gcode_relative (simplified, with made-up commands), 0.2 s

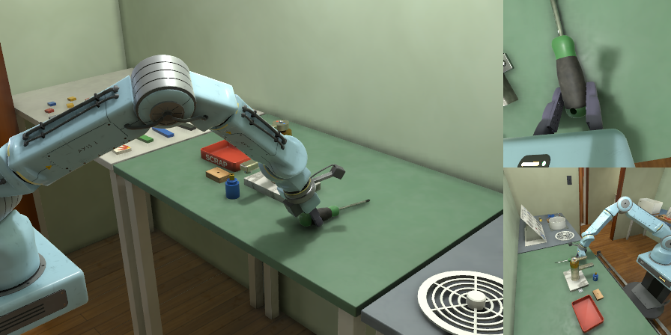R 657 -285 17, 45 -8 -89, -18 -98 0, 33. Base. Camera -195 -1076 680, 59 69 -42, 75 -66 -4

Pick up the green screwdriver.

G91 G1 X0.0 Y0.0 Z0.0 A0.0 B0.0 C0.0 S0.3
